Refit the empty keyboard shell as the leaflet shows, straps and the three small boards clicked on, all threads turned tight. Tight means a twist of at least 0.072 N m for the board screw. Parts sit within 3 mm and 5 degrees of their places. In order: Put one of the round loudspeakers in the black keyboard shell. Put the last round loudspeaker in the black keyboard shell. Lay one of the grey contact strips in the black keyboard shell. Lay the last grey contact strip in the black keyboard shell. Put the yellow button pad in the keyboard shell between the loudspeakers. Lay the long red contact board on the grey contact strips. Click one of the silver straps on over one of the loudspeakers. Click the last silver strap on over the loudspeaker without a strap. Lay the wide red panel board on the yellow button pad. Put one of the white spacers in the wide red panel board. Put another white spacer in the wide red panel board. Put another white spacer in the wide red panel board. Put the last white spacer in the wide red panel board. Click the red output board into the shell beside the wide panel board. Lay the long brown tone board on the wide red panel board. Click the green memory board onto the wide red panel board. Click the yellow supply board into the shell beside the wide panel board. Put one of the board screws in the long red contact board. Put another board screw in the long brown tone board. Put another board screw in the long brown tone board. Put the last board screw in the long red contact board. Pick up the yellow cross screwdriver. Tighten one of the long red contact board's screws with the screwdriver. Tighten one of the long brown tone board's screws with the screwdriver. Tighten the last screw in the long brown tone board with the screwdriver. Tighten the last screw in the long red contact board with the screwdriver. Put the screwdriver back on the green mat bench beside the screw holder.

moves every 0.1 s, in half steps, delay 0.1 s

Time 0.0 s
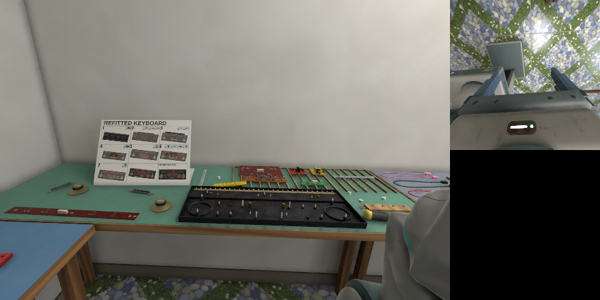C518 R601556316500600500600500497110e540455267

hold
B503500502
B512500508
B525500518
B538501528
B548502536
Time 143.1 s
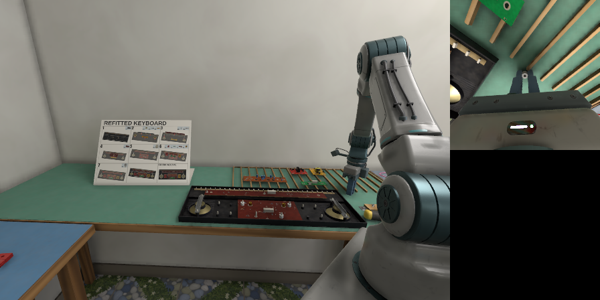C518 R630612449501600500575500566011e599486399

hold
hold
R500478500
R495454497
R478424490
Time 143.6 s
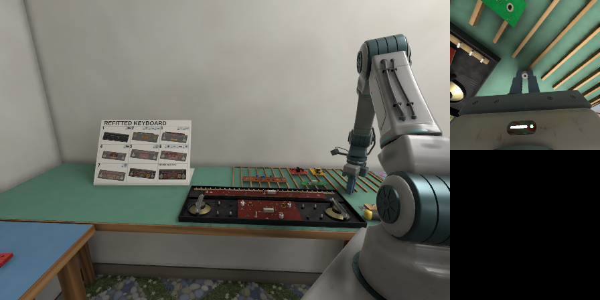C518 R630608449500600500575500566011e598484397

R456412480500504500500
R425422467500506500500
R400448454498508501500
R383476449498508501500
R379492448500508500500
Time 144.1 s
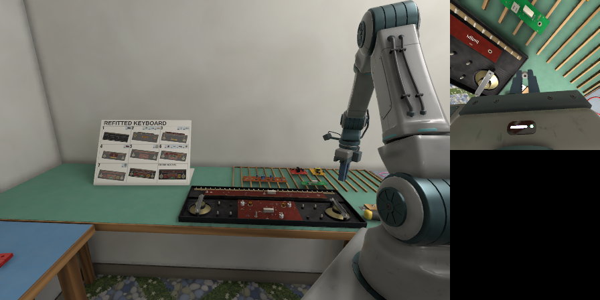C518 R610592441501600500578499563011e586470383

R378500446500508500500
R378502446499508503500e443478457
R376502447499510503500e445482459
R376502447498510501500
R376500447500508500500
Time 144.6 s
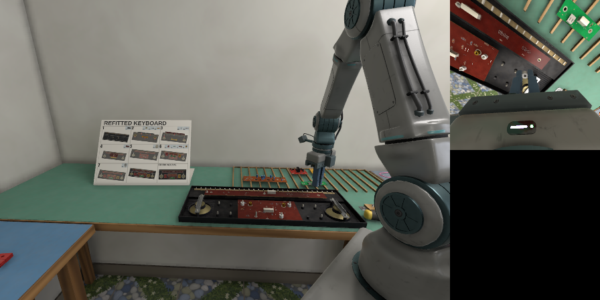C518 R580592428501600500583499556011e572465372

R376500447500508500500
R376500447500508500500
R378502446498510501500
R378502446499510503500
R381506447499508503500
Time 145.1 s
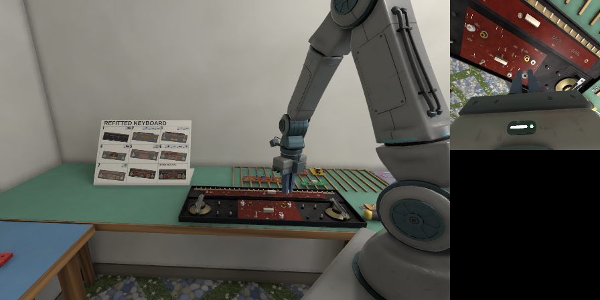C518 R549592414501600500587499550011e561463362

R386518450500508500500
R398532456500508500500
R428542470
R462542485
R486528496
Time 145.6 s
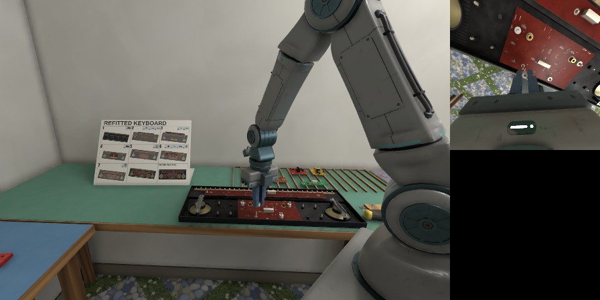C518 R527600405501600500589499545011e549467362

R497512499
hold
hold
hold
R503506501
R503514503497500499500
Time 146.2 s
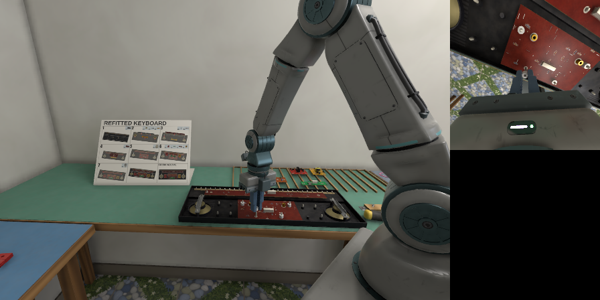C518 R527602405501600500589499545011e548468363

R503522503
R501524502
R500524500
R500522500
R500516500
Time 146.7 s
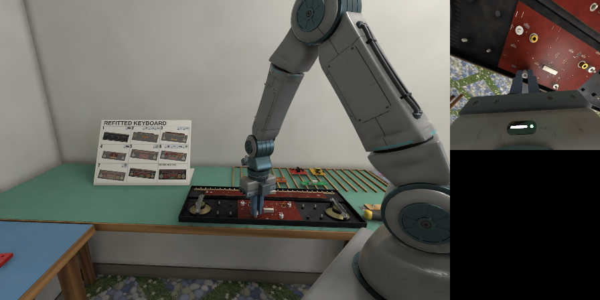C518 R528607405501600499589499545011e545471367

hold
hold
R500500500500500500510
R500500500500500500508
hold
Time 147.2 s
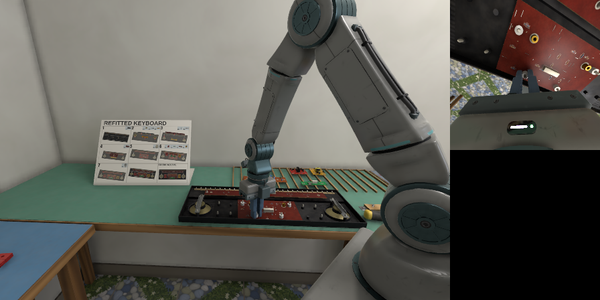C518 R528608405501600499589499545021e545471368

hold
hold
hold
R500478500
R503456503
R518432524500492500500
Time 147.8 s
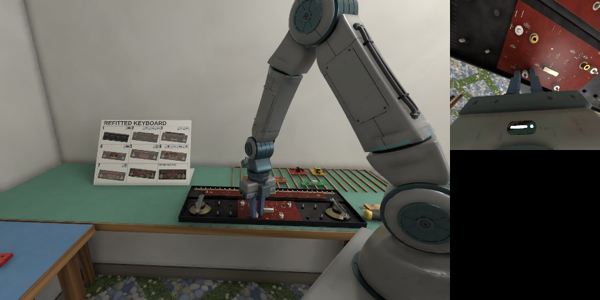C518 R528604406501600499589499545019e547469365

R537426551500484500500
R555442581500476500500
R568466598500470500516
R574488609500466500500
R578496614502466499500
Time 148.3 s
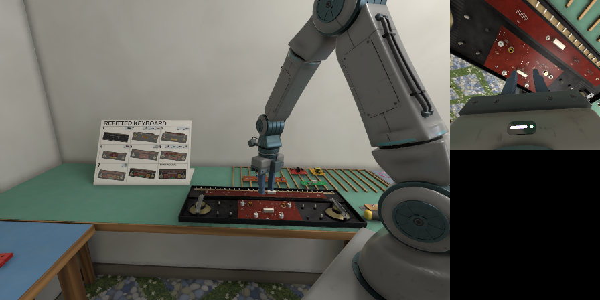C518 R541592425501600499577500563035e558467369

R577500612502466499500e523528566
R577500612502466499500e527532565
R575498613500464500500e532536568
R577498612500464500500
R575498613502464499500
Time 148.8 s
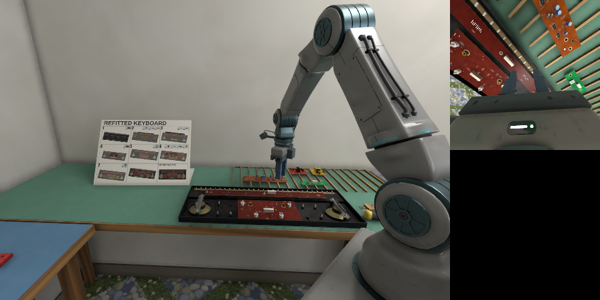C518 R560592453501600499555501584035e566475387

R576500610502466499500
R575500611503466501500
R576500610501466502500
R575500611500466500500
R574504609502466499500
